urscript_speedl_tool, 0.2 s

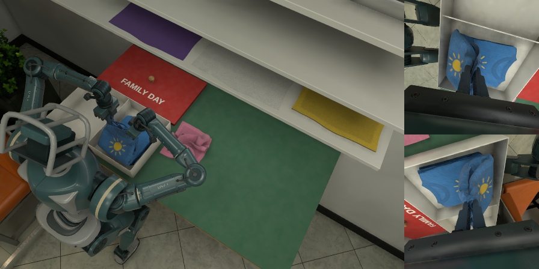R -250 1211 677, -40 91 13, -51 -10 -85, 6. L -363 1214 745, -2 99 -11, 51 10 85, 7. Base. Camera 1420, 5 87 49, 100 -5 0

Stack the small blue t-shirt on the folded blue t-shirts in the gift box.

speedl(in_tool([0.022, -0.098, 0.057, -0.16, 0.01, 0.06]), a=5) # right
rq_move(245) # right
speedl(in_tool([0.006, 0.096, 0.064, 0.16, -0.02, -0.04]), a=5) # left
rq_move(244) # left
set_base([0.000, 0.000, 0.00])
